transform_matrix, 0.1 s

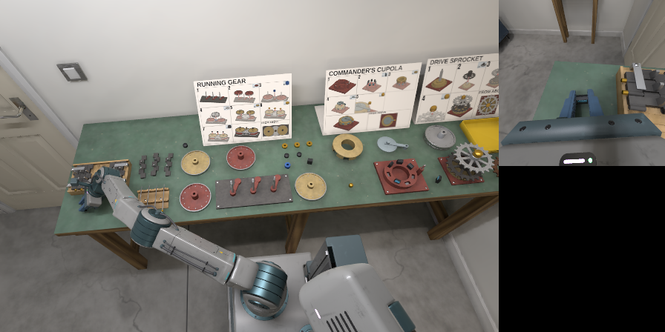R 765 -398 33, 73 15 -67, 21 -98 0, 21. Base. Camera 97 170 1127, -2 -53 -84, -100 8 -3
matrix: 0.650 0.209 0.730 0.765 0.142 -0.978 0.154 -0.398 0.746 0.004 -0.666 0.033; gripper: 0.021
base: 0.000 0.000 0.000

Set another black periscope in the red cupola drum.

matrix: 0.650 0.209 0.730 0.765 0.142 -0.978 0.153 -0.398 0.746 0.004 -0.666 0.039; gripper: 0.000
